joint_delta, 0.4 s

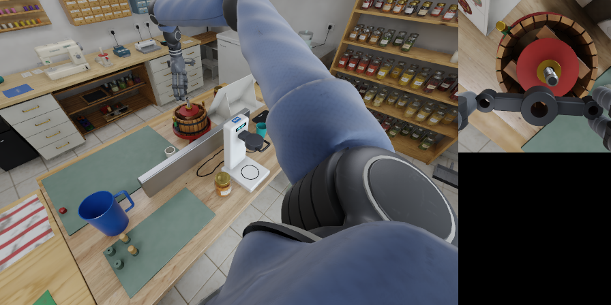R joints 106 39 -126 51 -78 25 -30, 952 -602 283, 0 -1 -100, -65 76 0, 120, tips 0 -72 177, 15 71 178, -15 71 178. Torso joints 898. Base. Head -47 46. Camera 116 -67 804, 47 -50 -72, -73 -68 0

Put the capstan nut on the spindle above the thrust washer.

R498494494493503507512485t500525501i500479501m500479501 B500500500 E500500
